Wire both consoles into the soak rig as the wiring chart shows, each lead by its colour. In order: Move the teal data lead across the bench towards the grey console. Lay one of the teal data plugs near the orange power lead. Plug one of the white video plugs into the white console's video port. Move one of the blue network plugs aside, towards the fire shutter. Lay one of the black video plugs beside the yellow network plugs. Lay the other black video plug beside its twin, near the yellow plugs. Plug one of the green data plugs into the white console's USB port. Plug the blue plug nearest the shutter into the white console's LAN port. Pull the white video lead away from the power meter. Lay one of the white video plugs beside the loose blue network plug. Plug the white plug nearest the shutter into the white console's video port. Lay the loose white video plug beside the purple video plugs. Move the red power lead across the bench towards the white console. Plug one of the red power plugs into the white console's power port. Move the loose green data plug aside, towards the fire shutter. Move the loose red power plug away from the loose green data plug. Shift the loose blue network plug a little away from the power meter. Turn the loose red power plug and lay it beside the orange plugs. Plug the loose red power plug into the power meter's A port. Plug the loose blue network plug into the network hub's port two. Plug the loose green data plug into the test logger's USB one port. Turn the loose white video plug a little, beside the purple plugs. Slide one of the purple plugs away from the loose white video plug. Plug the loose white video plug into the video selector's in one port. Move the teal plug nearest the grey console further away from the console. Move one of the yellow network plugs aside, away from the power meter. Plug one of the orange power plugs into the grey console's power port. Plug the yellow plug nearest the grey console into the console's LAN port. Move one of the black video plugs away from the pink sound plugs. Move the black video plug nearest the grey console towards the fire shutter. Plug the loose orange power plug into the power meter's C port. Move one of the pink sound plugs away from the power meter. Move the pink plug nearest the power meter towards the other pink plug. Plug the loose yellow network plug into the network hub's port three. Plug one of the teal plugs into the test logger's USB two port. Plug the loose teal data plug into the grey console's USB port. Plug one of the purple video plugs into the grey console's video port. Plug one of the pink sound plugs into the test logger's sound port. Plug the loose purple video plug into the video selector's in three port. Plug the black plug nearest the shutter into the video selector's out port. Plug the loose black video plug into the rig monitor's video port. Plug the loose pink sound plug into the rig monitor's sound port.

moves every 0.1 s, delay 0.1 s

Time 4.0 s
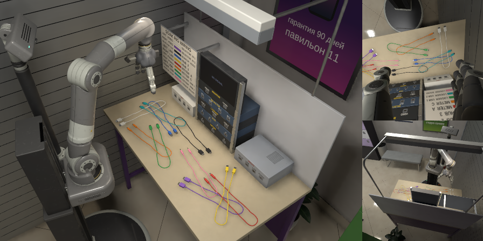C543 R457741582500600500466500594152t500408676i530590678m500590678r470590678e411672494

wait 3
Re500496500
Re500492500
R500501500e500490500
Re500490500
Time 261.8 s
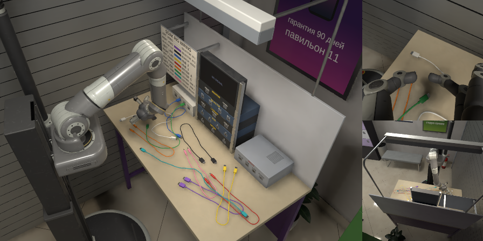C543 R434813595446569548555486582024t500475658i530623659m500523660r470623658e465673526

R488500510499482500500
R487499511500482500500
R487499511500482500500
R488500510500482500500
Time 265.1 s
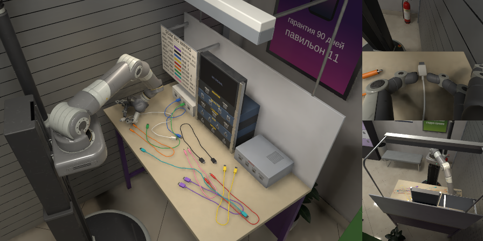C543 R414832607432570479459487590016t500479657i530622660m500518660r470623658e439709561

Rt500503501m500495500
R499501500t500499499m500498498r500501499
Rt500501498i500500499m500495496r500499501
Ri500496503m500494496r500494505
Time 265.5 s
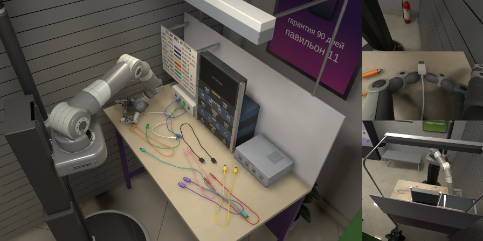C543 R414832607432570479459487590012t500480658i530622660m500516661r470623659e439709561

Rt500502499i500494505r500492506
Ri500496503r500491507
Ri500497502
Rt500503499m500495498r500492506
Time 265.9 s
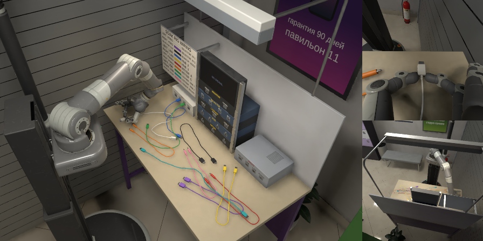C543 R414832608431570479459486590013t500479657i530614666m500515660r470619662e439709561

R500500499m500494498
R499492499498502501500t500506498m500491496r500492506
R497481500497503503500t500508496i500502498m500488493r500492506
R493470501496506506500t500507497i500501499m500489494r500492505e508484494
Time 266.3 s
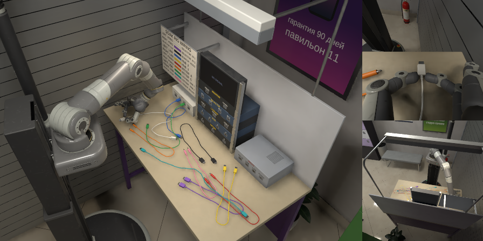C543 R414830608431569480460486591012t500479658i530608670m500515660r470614666e440708560

R490465502495511508500m500490495r500493504e514481490
R491466501495514509500t500508496i500503498m500489494r500494504e517480487
R492468502496515509500m500487493r500493504
R493471503497516508500t500509496
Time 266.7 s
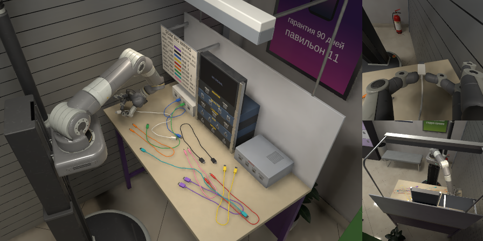C543 R410816608421561487475489596012t500480658i530604673m500515661r470605671e445699556

R495474504498516507500r500498501
R496476505499517507500i500503498r500498501
R496479505500517506500t500508496r500498501
R497481505500517505500
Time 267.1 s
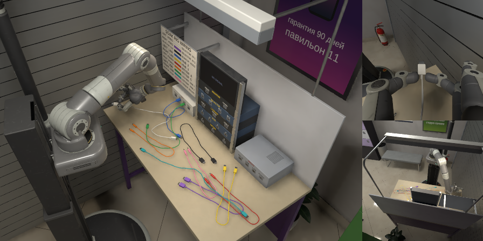C543 R407804611415552506501490600012t500480658i530605672m500515661r470601674e450689550

R498482506500518505500t500506497m500490495r500498501
R500484507500518504500t500505497m500491496e514484481
R500485507501518503500m500493496r500498500
R501487507501517503500r500499500
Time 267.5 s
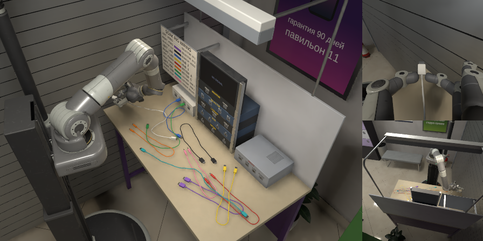C543 R406796614416546529529491595012t500480658i530605672m500515661r470598675e456680542

R501488507501517503500m500491496r500498500
R502489508501518502500t500504498m500493497r500498501
R503490508501518501500t500505497m500492496
R503491508501518501500t500506497m500491495
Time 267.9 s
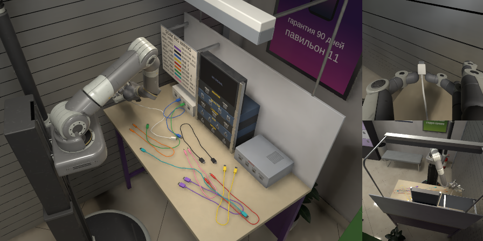C543 R407791618426543552554492584012t500480658i530605672m500515661r470596676e460675535

R504492508500518501500t500505497
R506493508500518500500t500506497
R506494508500518500500m500489494
R505495508500518500500t500507496m500488494
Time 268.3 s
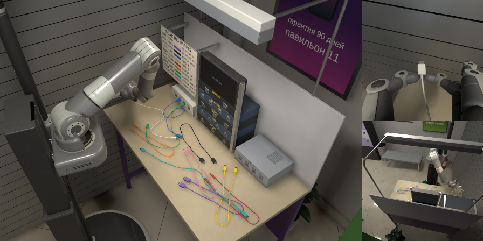C543 R409787623442542570575492566012t500480658i530605672m500515661r470595676e463671528

R506496509500518499500t500508496m500487493
R507496510500518499500t500508495
R507496510500518499500
R508497510499519499500
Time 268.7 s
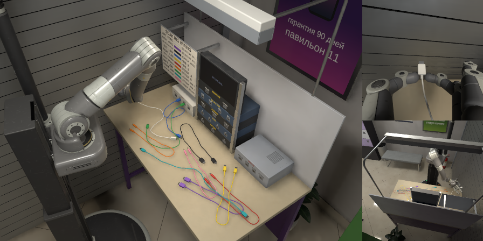C543 R413785627463543583590492544012t500480658i530605672m500515661r470595676e463670527

R509498510499519499500
R509498510499518499500e479493518
R510498511499519499500
R509498512499519499500
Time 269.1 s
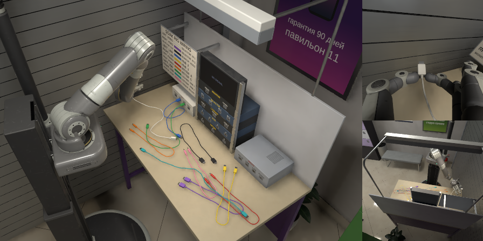C543 R417784631487545588598492518012t500480658i530605672m500515661r470595676e456666533

R509498512499518499500
R510498511498518498500
R509499510498517499500
R507499509499514499500
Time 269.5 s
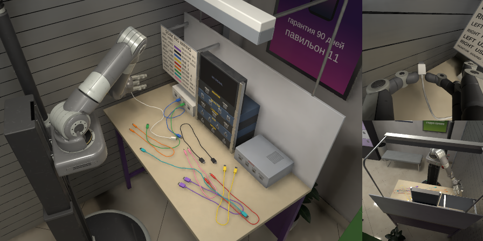C543 R422784636512548587599491491012t500480658i530605672m500515661r470595676e448665540

R507499508499511499500
R505499505500507500500
R501499502500503500500
Rt500506496m500489494r500499500
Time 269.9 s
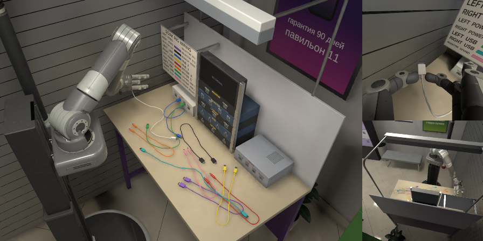C543 R425784638526549583596491475012t500480658i530605672m500515661r470595676e443665545

Rt500504498m500493496
hold
Rr500501500
R502499501500503500500
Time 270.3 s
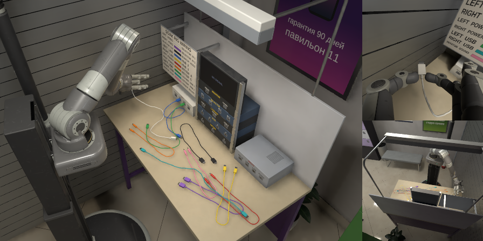C543 R425784639527549583596490475012t500480658i530605672m500515661r470594677e442665545

R508500502500509500500
R512502503499515500500
R513503504498517500500t500505497i500503498m500492495
R513503503498517500500t500506497m500491495
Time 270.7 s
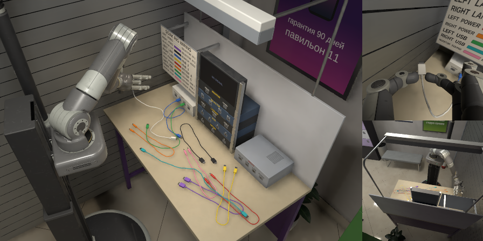C543 R429785640539550577591491460012t500480658i530605672m500515661r470595677e439666547

R514503502498518500500m500489494
R514503502498518500500t500507496m500488493
R514503502498518501500t500508496m500487493
R514503501498518501500t500508495
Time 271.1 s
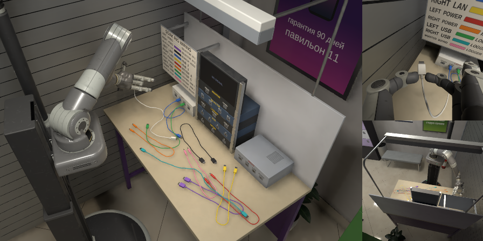C543 R436786640557553563578490438012t500480658i530605672m500515661r470595677e433668553

R515503500498517501500
R516504499499517501500
R516505499499517501500
R517505499498517501500
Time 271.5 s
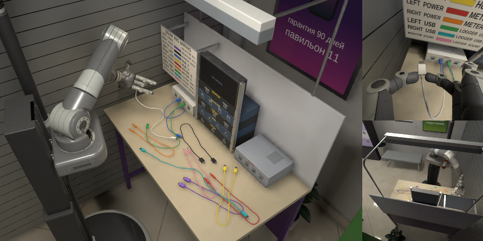C543 R443788640570555545559490420012t500480658i530605672m500515661r470595677e428672557

R517505498498517501500
R519507495499517502500t500508496
R521507493499517502500t500505497m500491495r500499500
R522509491499517502500m500492496
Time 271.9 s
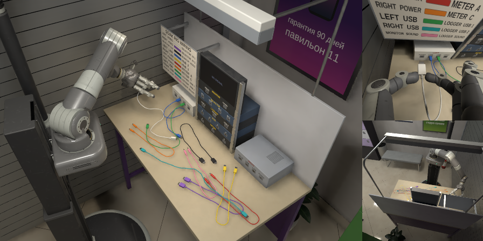C543 R451791638578558524537489408012t500480658i530605672m500515661r470595677e426677560

R524511489499517502500t500504498m500493497e506517503
R526513485499516502500r500501499e510517501
R528513482499514503500m500493496
R528514480499510503500
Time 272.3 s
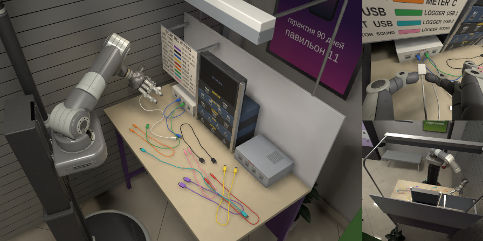C543 R462796632579561503513489402012t500480658i530605672m500515661r470594676e428684562

R527515479500507502500
R525516479499504502500r500501500
R525517480499500503500
R526517480499497503500
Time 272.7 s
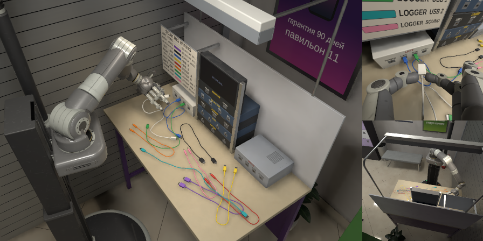C543 R474803622577564495504488401012t500480658i530605672m500515661r470595676e435687560

R526517479498494503500t500505497m500492495e525501486
R526518479498492502500m500493496r500499500e526501484
R526519480498490503500m500492496
R525520485500488503500
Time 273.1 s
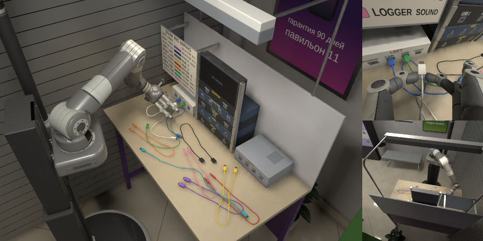C543 R486812613574567501514485402012t500480658i530605672m500515661r470595676e445688554

R524519492503486503500
R522518499505485503500t500506497m500491495
R519516506507484503500m500489494
R514513507507486503500t500507496m500488493
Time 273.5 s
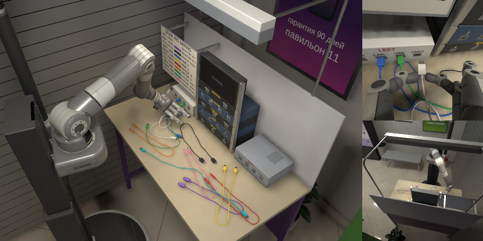C543 R496820612570569519535490407012t500480658i530605672m500515661r470594676e455689546

R506506504t500508496m500487493
Rm500486492
R499499502t500507496m500489494r500500501
Rt500504498m500493497r500499501
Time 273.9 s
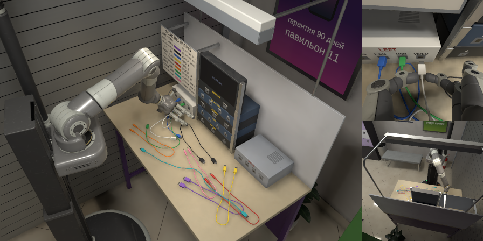C543 R498823613566570529544495410012t500480658i530605672m500515661r470595676e460691542

hold
Rm500493496r500500499
R503500501501499501500
R508501503503498501500
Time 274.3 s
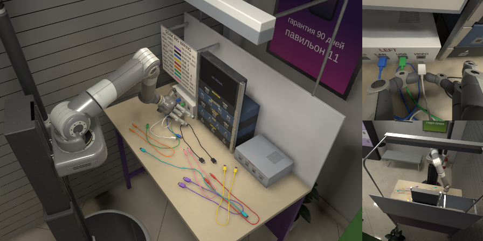C543 R498823614566570529544496410012t500480658i530605672m500515661r470594676e460691542

R509501503
R506500503
R503499503
R502500502
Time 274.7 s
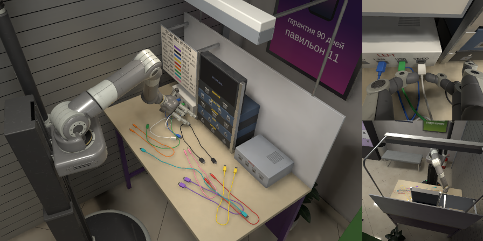C543 R502823615565569532545498411012t500480658i530605672m500515661r470595675e462692540

hold
Rt500505497r500500501
Rt500506497m500491496
Rt500507496m500490494
Rm500488494
Rt500508496
Rt500510495m500485492
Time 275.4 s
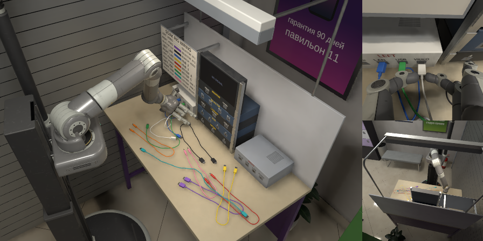C543 R502823615565569532545498411012t500480658i530605672m500515661r470595676e462692540

R501500500498500499500
R501500501497500498500e499503502
Re499503502
R501500501498500499500
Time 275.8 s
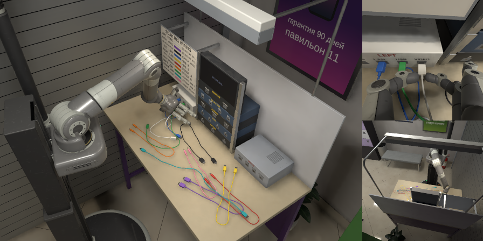C543 R502823616566569530545495411012t500480658i530605672m500515661r470595676e461692541

R502500501m500483491
hold
hold
R502501500505500494500
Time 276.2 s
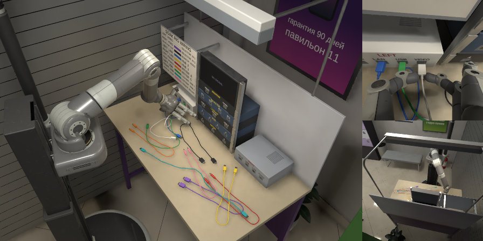C543 R502823616566569529545494411012t500480658i530605672m500515661r470595676e461692542

R502502499510499489500t500512493m500480488
R502503499511499488500t500513493m500479488
R502501500510500490500m500479487
R503500502506500494500
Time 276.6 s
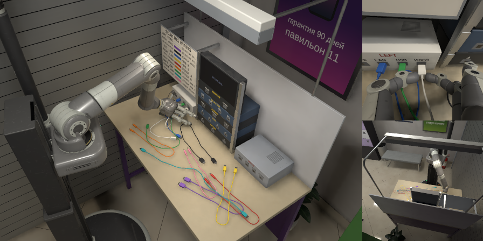C543 R502823616575555538546499411012t500480658i530605672m500515661r470595676e461697543

R505500502503500498500
R506500503503500500500
R508500504
R509500504
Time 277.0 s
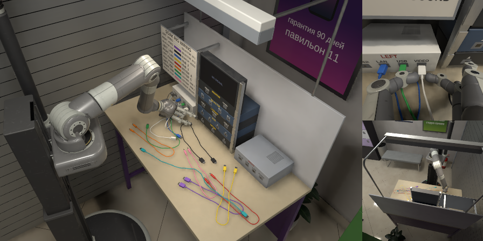C543 R502823616576551540546502411012t500480658i530605672m500515661r470596676e461700543

R510500505
R511501505
R511501505
R511500505
